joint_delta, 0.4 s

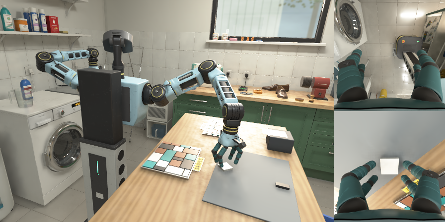R joints 144 50 64 102 62 66 -106, -82 -620 42, 0 0 -100, -67 74 0, 55, tips 19 -36 131, 19 35 131, -19 35 131, -19 -35 131. L joints 37 121 -12 128 -53 96 -63, 300 349 200, -1 1 -100, 0 -100 -1, 112, tips 19 66 131, 19 -66 131, -19 -66 131, -19 66 131. Torso joints 637. Base. Camera -899 -647 522, 89 33 -32, 36 -93 3

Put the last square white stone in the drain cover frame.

R505519519497512473496499t500502500i500498500m500498500r500502500 L501500499500500500500500 B500500500
